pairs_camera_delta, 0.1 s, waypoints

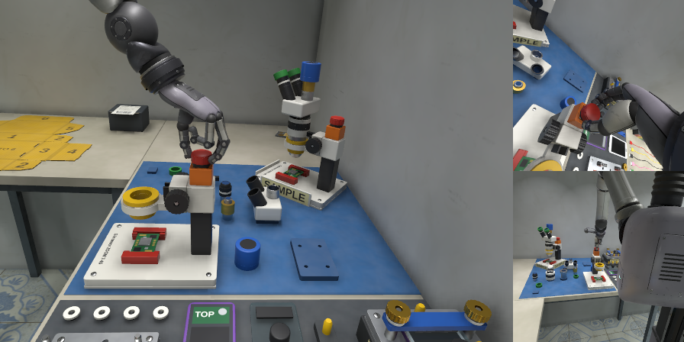R -88 -29 537, -7 91 42, 98 14 -15, 29, tips 12 18 105, 20 60 106, 6 59 106, -8 34 56. Base. Camera 413, 7 -91 -42

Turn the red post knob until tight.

position x=+0 y=+0 z=+0 grip=-19 thumb thumb_x=+4 thumb_y=+37 thumb_z=-17 index index_x=-2 index_y=-22 index_z=-7 middle middle_x=-2 middle_y=-20 middle_z=-9 ring ring_x=+0 ring_y=+0 ring_z=-6 | base forward=+0 left=+0 turn_left=+0.0
